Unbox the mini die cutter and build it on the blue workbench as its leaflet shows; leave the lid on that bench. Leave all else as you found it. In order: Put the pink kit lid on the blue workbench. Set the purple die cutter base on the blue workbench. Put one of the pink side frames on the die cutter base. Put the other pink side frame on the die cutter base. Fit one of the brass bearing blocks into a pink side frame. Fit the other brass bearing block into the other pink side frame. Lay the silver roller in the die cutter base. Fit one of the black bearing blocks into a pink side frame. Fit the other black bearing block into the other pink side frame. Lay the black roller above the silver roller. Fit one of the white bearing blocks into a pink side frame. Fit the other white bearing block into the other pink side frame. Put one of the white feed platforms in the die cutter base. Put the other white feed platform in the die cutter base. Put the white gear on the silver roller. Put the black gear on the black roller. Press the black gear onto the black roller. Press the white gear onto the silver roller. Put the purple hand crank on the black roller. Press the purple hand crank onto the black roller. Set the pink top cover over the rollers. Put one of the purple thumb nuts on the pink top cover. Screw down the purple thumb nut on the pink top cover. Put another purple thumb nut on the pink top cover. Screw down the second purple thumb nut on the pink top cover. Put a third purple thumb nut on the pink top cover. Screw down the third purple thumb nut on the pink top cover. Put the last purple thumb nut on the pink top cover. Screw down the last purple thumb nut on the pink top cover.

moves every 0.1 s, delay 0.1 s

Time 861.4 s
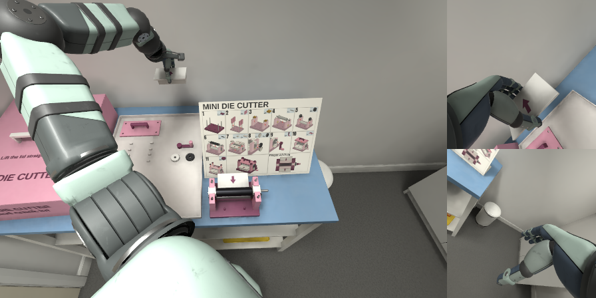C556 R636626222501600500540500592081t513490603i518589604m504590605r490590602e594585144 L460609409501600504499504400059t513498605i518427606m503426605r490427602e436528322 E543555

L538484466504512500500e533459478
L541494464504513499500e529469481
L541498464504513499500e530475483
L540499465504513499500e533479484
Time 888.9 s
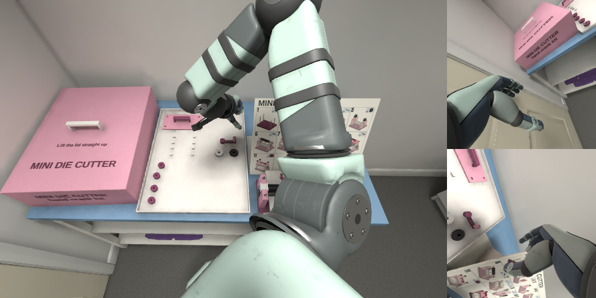C556 R517626364550586500501500600033t513508604i513570605m505537562r491534556e528532334 L373624220500600504542503410073t513503605i517418606m504418605r489418602e413518194 E455556

R493518501e476506498
R489528502e464512497
R485536503e463522500
R484541503
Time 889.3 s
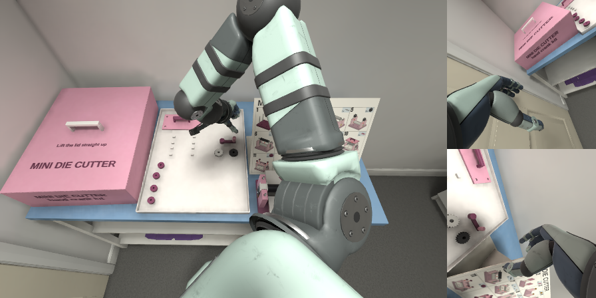C556 R513635365551586500501500600033t513508604i513570605m505537562r491534556e514537334 L373624221500600504542503410073t513503605i517418606m504418605r489418602e413518194 E455556

R484543503
R485543504
R485543503
R485541503
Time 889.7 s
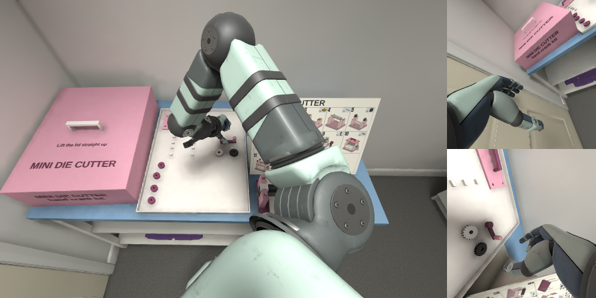C556 R506654366551586500500500600033t513508604i513570605m505537562r491534556e503553335 L373624220500600504542503410073t513503605i517418606m504418605r489418602e413517194 E455556

R486537503
R489529502
R493519501
R498509500500500501500
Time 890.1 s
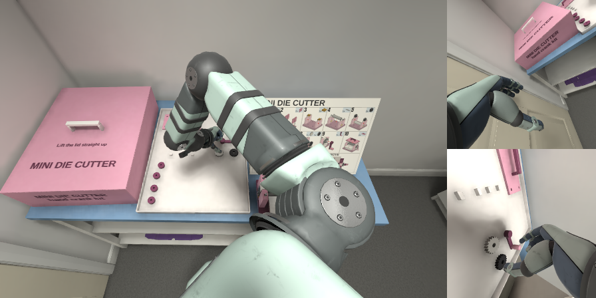C556 R500668368551586500500500600033t513508604i513570605m505537562r491534556e497566333 L373624220500600504542503410073t513503605i517418606m504418605r489418602e413517194 E455556

hold
R501500500
hold
hold
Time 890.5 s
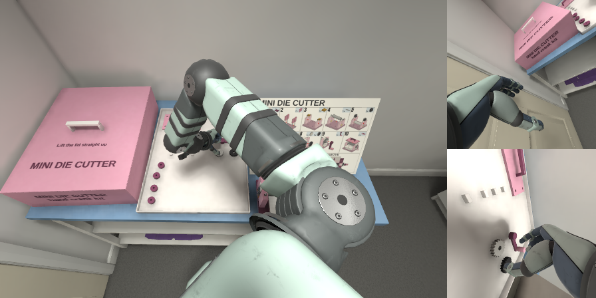C556 R500670368550587500500500600033t513508604i513570605m505537562r491534556e497566333 L373624220500600504542504410073t513503605i517418606m504418605r489418602e413517194 E455556

R503507500500499499500
R505515501
R505518501500500499500
R503516501
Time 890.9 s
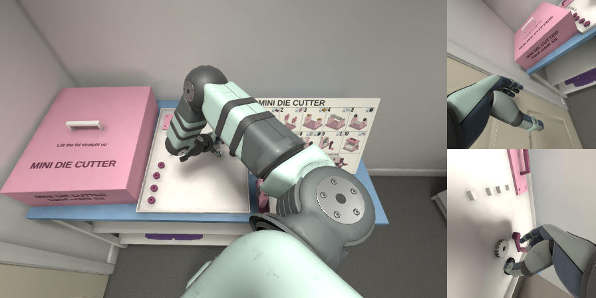C556 R501675368551586500500500600033t513508604i513570605m505537562r491534556e496571333 L373624220500600504542503410073t513503605i517418606m504418605r489418602e413517194 E455556

R502516500
R501514500
R501508499
hold
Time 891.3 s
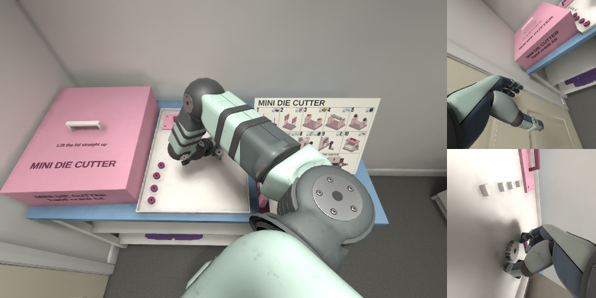C556 R501681368551586500500500600033t513508604i513570605m505537562r491534556e495577332 L373624220500600504542503410073t513503605i517418606m504418605r489418602e413517194 E455556

R501500500
Rt500503500i500498500
Rt500506500i500495500
hold
Rt500505500i500495500
Rt500504500i500495500
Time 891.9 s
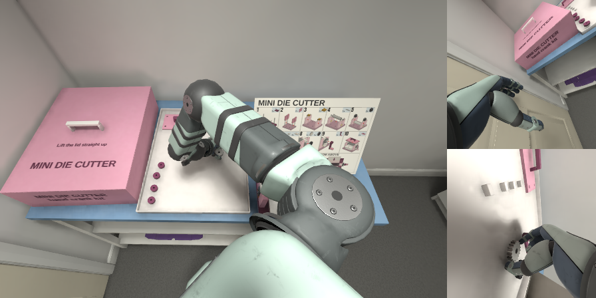C556 R501681368551586500500500600027t512512604i513566605m505537562r491534556e495577332 L373624220500600504542504410073t513503605i517418606m504418605r489418602e413517194 E455556

Rt500504500i500495500
Rt500504500i500495500
Rt500504500i500495500
Rt500504500i500495500
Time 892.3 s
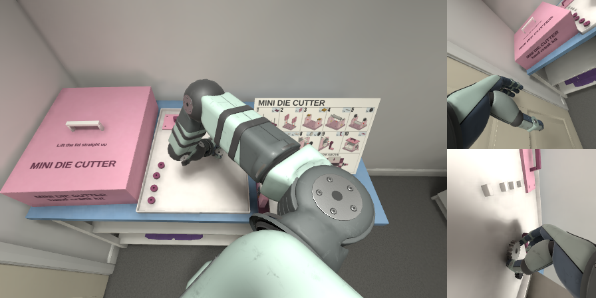C556 R501681368551586501500500600020t512516604i512561605m505536562r491534556e495577332 L373624220500600504542503410073t513503605i517418606m504418605r489418602e413517194 E455556

Rt500501500i500497500
Rt501503499i501495499r500500499
Rt501508499i501491498m500500498r500500497
Rt501510498i501490497m500500497
Rt501511498i501489498
Rt501511498m500500497r500500498
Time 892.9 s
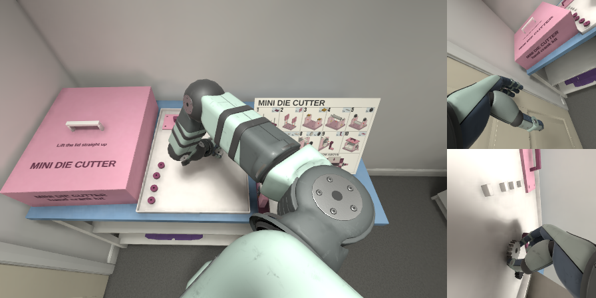C556 R501681368551586500500500600017t512518604i512558605m505537560r491534553e495577332 L373624220500600504542504410073t513503605i517418606m504418605r489418602e413517194 E455556

Rr500500498
Rm500500497r500500498
R502498500
R501489500t501511498m500500497r500500498
R502480500
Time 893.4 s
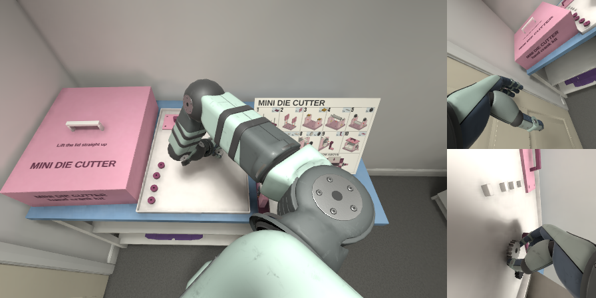C556 R501680368551586500500500600017t512518604i512558605m505537556r491534551e495575332 L373624220500600504542503410073t513503605i517418606m504418605r489418602e413517194 E455556

R504475497500498504500
R506473495501496508500m500501498r500501498e519468511
R508472493502494512500t500507499i501493499e527466513
R511472491503493515500t500505499i501495499m500501500
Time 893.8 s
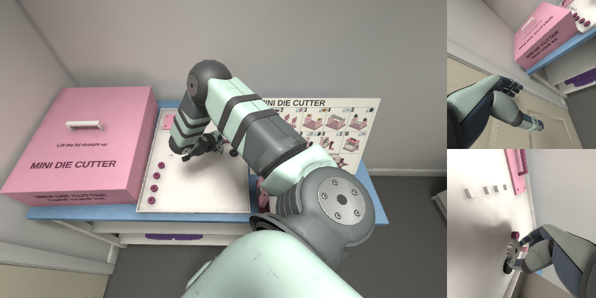C556 R502669367544590503496498600017t512518604i512558606m505537554r491535549e503562337 L373624220500600504542503410073t513503605i517418606m504418605r489418602e413517194 E455556

R512472491503493517500m500500501r500500501
R511472490503492517500m500500502
R511473490503492517500
R512473490502492517500
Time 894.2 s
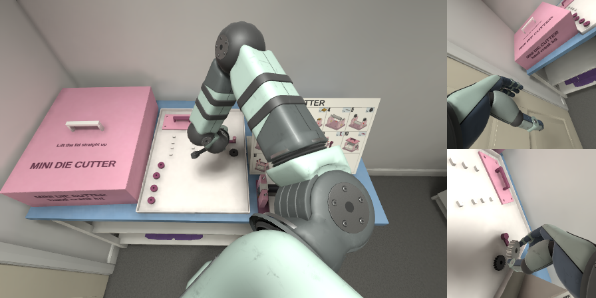C556 R505658363520597511485492599018t512517604i513559606m505537555r491535549e519548340 L373624220500600504542504410073t513503605i517418606m504418605r489418602e413518194 E455556

R513473491502492516500
R513474491502493516500
R512480491502493515500e586494490
R510485492501494514500e583505484
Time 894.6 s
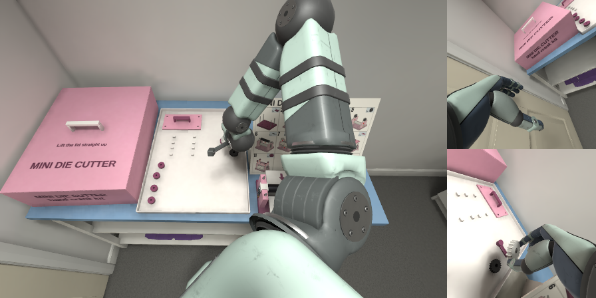C556 R510647359495599515478485596018t512517604i513559606m505537555r491535549e552541339 L373624220500600504542503410073t513503605i517418606m504418605r489418602e413518194 E455556

R508489493499494514500t501508499i501493498e572516481
R507495492498492515500t501506499i501494499e552518484
R508498493497491515500i501495499e528511489
R509499494496492515500t501507499i501494499e511505495
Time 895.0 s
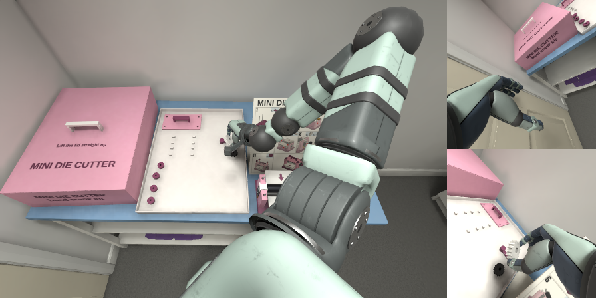C556 R512644356473596510473482594018t512517604i513559605m505538555r491535549e574546332 L373624221500600504542504410073t513503605i517418606m504418605r489418602e412518194 E455556

R510499493495492516500t500506499i500495499e501502500
R511500492493492515500e495500503 L500500499
R511500492491492514500e493500504
R510500492489492513500r500500501e495502503
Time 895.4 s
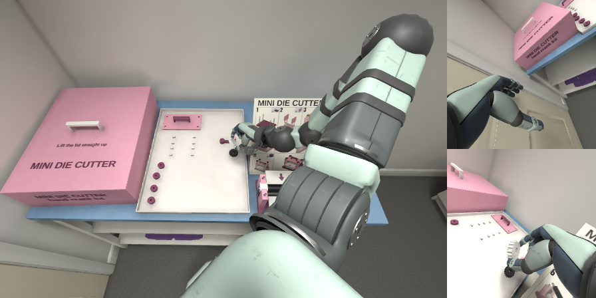C556 R516644353452588498465484592018t512518604i512559605m505538555r491535549e574546333 L373624221500600504542503410073t513503605i517418606m504418605r489418602e412518194 E455556

R510501492489493513500e501506502
R510501492489493513500
R510501492489492512500
R510501492488492512500
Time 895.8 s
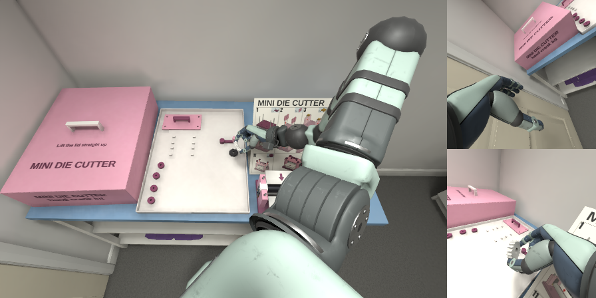C556 R519644349438575478458491590018t512518604i512559605m505538555r491535550e575550333 L373624221500600504542503410073t513503605i517418606m504418605r489418602e412518194 E455556

R509501492488492513500
R509501493489493512500
R508501493491494510500
R506501494493495508500
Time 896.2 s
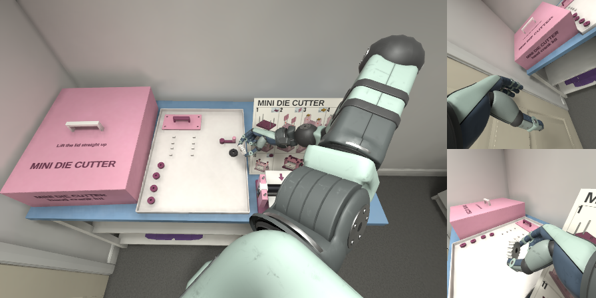C556 R523644345429558459449498586018t512518604i512559605m505538555r491535550e580558332 L373624221500600504542503410073t513503605i517418606m504418605r489418602e412518194 E455556

R504500496495496506500
hold
hold
hold
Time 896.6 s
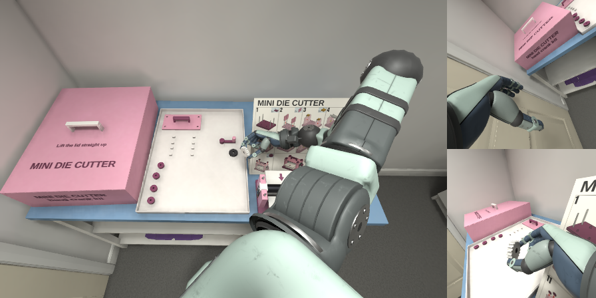C556 R524644344427550453445500584018t512518604i512559605m505538555r491535550e582561332 L373624221500600504542503410073t513503605i517418606m504418605r489418602e412518194 E455556

hold
hold
R500499498
hold
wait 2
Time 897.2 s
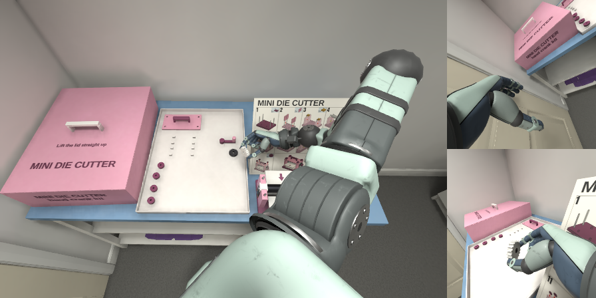C556 R524644344427550453445500584018t512518604i512559605m505538555r491535550e582560332 L373624221500600504542503410073t513503605i517418606m504418605r489418602e412518194 E455556

B500500495
B499499484
R501499499 B499498470
B498498457
B498498446
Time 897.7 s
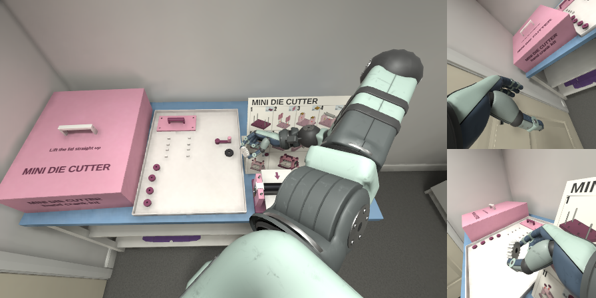C556 R524643344428550453445500584018t512518604i512559605m505538555r491535550e584560331 L373624221500600504542504410073t513503605i517418606m504418605r489418602e412518196 E455556

B497497437
B497497430
B497497426
B497497425
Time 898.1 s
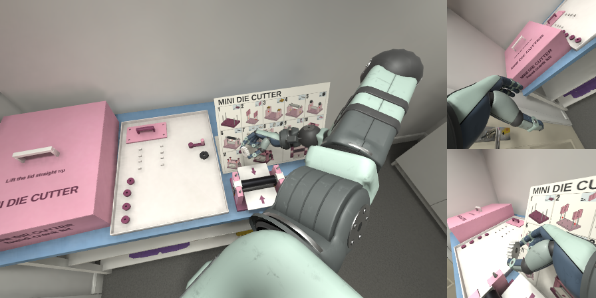C556 R524644344427550453445500584018t512518604i512559605m505538555r491535550e585560330 L373624221500600504542503410073t513503605i517418606m504418605r489418602e412518197 E455556

B497497426
B497497431
B497497437
B497497446
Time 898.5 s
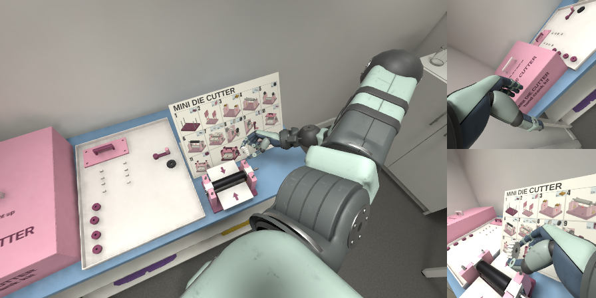C556 R524644344427550453445500584018t512518604i512559605m505538555r491535550e584560330 L373624221500600504542503410073t513503605i517418606m504418605r489418602e412518196 E455556

B498498457
B499499470
B500500483
hold
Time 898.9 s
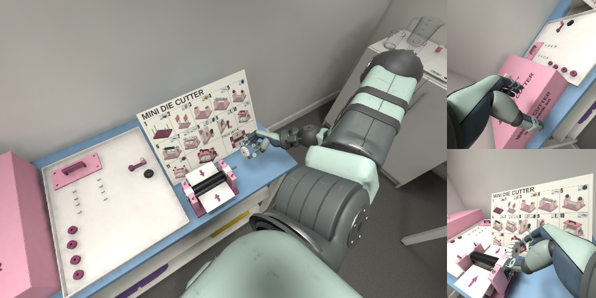C556 R524644344427550453445500584018t512518604i512559605m505538555r491535550e582560331 L372624221500600504542503410073t513503605i517418606m504418605r489418602e412518194 E455556

hold
hold
hold
hold
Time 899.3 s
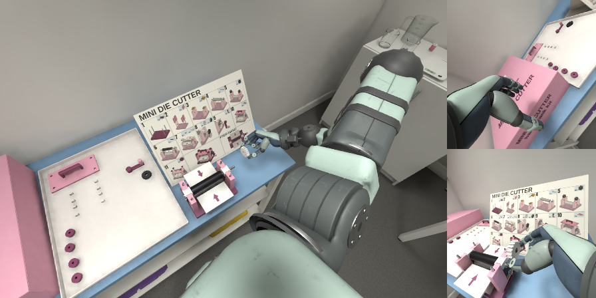C556 R524644344427550453445500584018t512518604i512559605m505538555r491535550e582560332 L373624221500600504542503410073t513503605i517418606m504418605r489418602e412518194 E455556

hold
hold
hold
R502511501
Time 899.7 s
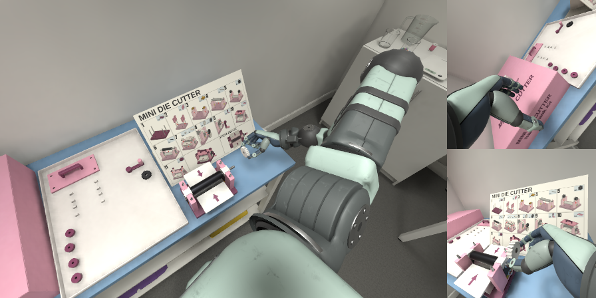C556 R524644344427550453445500584018t512518604i512559605m505538555r491535550e582560332 L373624221500600504542503410073t513503605i517418606m504418605r489418602e412518194 E455556

R503524503
R505537505
R507546506i501494499m500499501
R507550506
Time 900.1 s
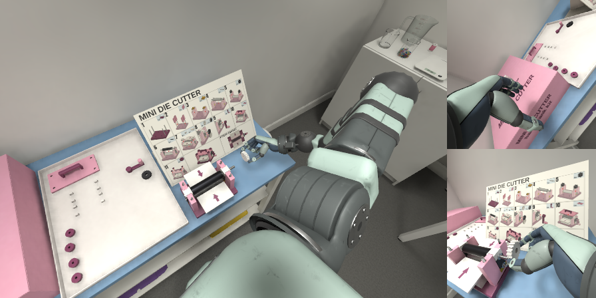C556 R526659346428550452445500583018t512518604i512559605m505537556r491535550e588576327 L373624221500600504542503410073t513503605i517418606m504418605r489418602e412518194 E455556

R504546506t501507499i501493498r500500499
R497531500500501499500t501508499i501492498m500501499
R491516494t501510498i501491498m500501498r500501498
R492506494t501509499i501492499
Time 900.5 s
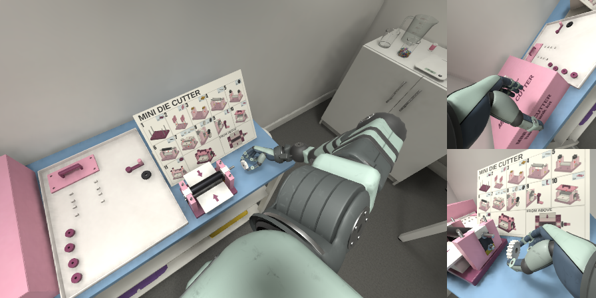C556 R525673346427550452445500584018t512518604i513558605m505537555r491535549e591591321 L372624221500600504542503410073t513503605i517418606m504418605r489418602e412518194 E455556

Rt501505499i501495499
Rr500500501
Rt500505499m500500501r500499501
R500499498
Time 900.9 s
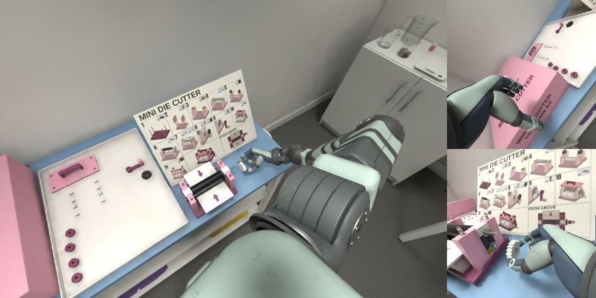C556 R524674346428550453445500584018t512517604i513559605m505538554r491536549e591591321 L373624221500600504542503410073t513503605i517418606m504418605r489418602e412518194 E455556

R494500496
R488500493
R485500491499499500500e502504496
R485501490499499499500
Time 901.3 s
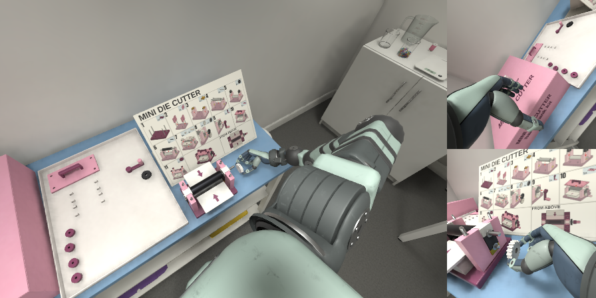C556 R520674343428550452445501583018t512517604i513559605m505538555r491535549e591592320 L373624221500600504542503410073t513503605i517418606m504418605r489418602e412518194 E455556

R486501490
R487500493
R493500495500499500500
hold
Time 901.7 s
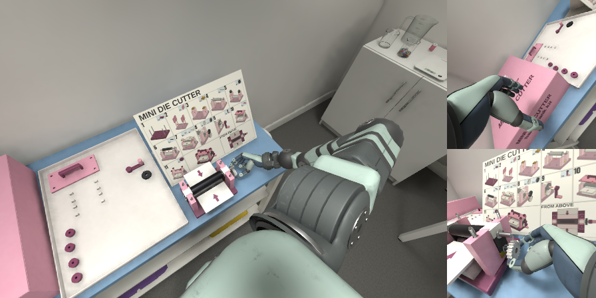C556 R515675340429550451444502583018t512517604i513559605m505538555r491535549e591593320 L373624221500600504542503410073t513503605i517418606m504418605r489418602e412518194 E455556

R500499499500500500500
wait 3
R499499499
R498499498
R497499497
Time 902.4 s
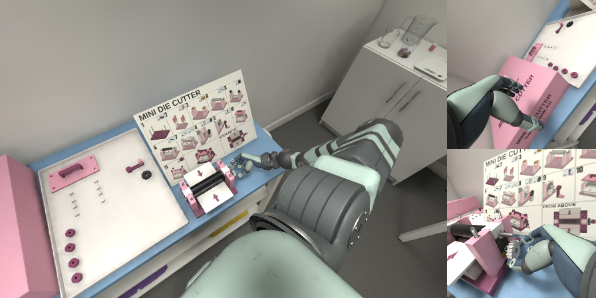C556 R514675340429550451444502583018t512517604i513559605m505538555r491535549e591593320 L373624221500600504542503410073t513503605i517418606m504418605r489418602e412518194 E455556

R496499497
R496499496t502506499i500495499m500499501r500500501
R497500496
R498500497499500500500
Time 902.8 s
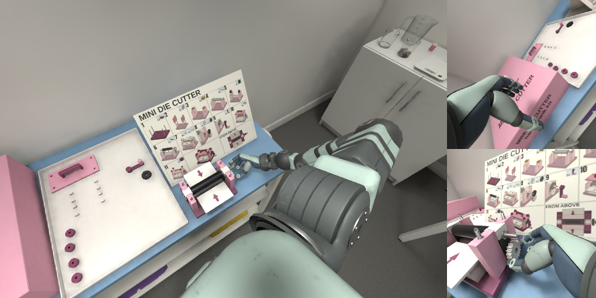C556 R512675339429550451444502583018t513518604i513559605m505537556r491535550e591594320 L373624221500600504542503410073t513503605i517418606m504418605r489418602e412518194 E455556

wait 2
R501499500
Rt500504500i501496500
Rt500501500i500499500
Rt500499500i500500499
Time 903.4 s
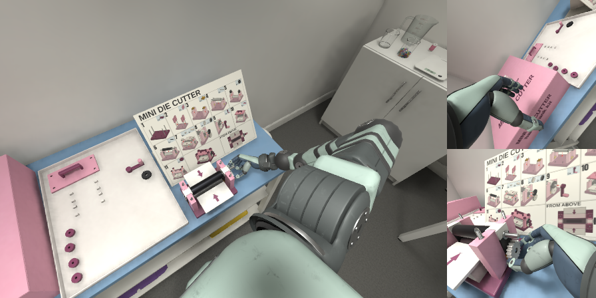C556 R512675339429550451444502583018t513517604i513559605m505537556r491535550e591594320 L373624221500600504542503410073t513503605i517418606m504418605r489418602e412518194 E455556

Ri500501500
Rt500499500i500501500
Ri500501500
Rt500497500i500503500
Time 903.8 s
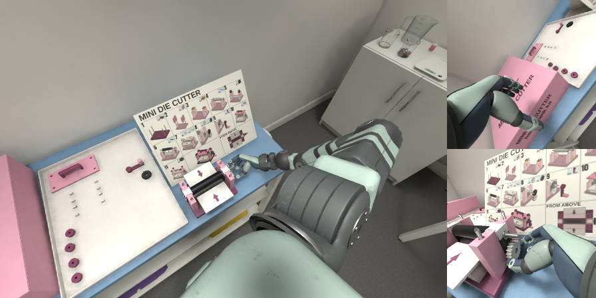C556 R512675339429550451444502583020t513516604i512561605m505537556r491535550e591594320 L373624221500600504542503410073t513503605i517418606m504418605r489418602e412518194 E455556

hold
Ri500503500
Rt500499500i500502500m500500503r500499503
R502499500i500502500m500500504r500499504
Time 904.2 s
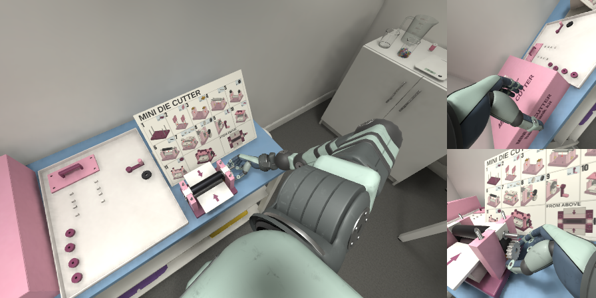C556 R512675339429550451444502583024t513513604i512564605m505537557r491535551e591594320 L373624221500600504542503410073t513503605i517418606m504418605r489418602e412518194 E455556

R510497505m500500505r500499504
R518495511r500500503
R522495514m500500502
R520496512m500500501
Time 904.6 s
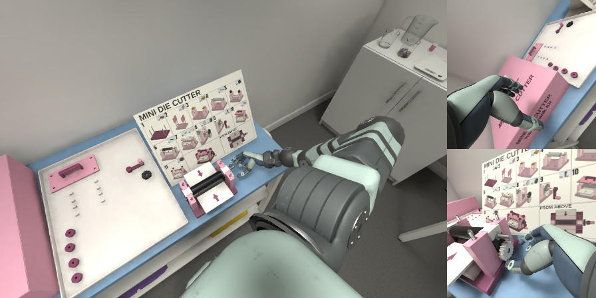C556 R519673343429550451444503583025t513513604i512565605m505536562r491534555e592591321 L373624221500600504542503410073t513503605i517418606m504418605r489418602e412518194 E455556

R512497507
hold
hold
hold
